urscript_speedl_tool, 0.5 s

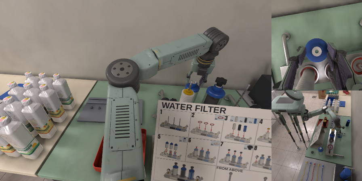R 309 365 558, 10 94 33, 96 0 -30, 54. Base. Camera 544, 0 61 79, 100 0 0

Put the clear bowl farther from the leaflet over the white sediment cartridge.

speedl(in_tool([-0.003, 0.001, 0.013, 0.00, 0.00, 0.00]), a=5)
rq_move(205)
set_base([0.000, 0.000, 0.000])
